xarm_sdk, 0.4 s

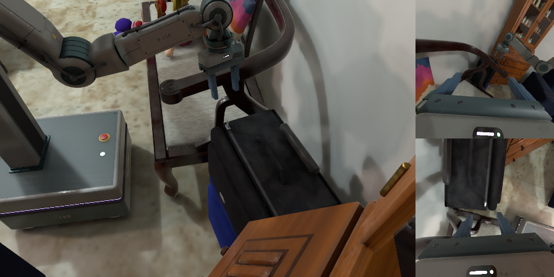R 659 -254 737, 9 -20 -98, -92 -39 0, 55. L 551 350 820, 40 -90 -15, -85 -43 30, 110. Camera 536 -885 1311, 7 63 -77, 99 -13 -2
right.set_servo_cartesian([659.1, -254.4, 737.4, -179.7, -12.8, -67.1])
right.set_gripper_position(425)
left.set_servo_cartesian([550.9, 350.3, 820.0, 116.5, -70.5, -1.1])
left.set_gripper_position(850)

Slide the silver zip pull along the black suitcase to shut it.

right.set_servo_cartesian([655.5, -246.3, 760.4, -180.0, -12.7, -67.2])
left.set_servo_cartesian([551.0, 350.1, 820.1, 116.7, -70.6, -1.2])
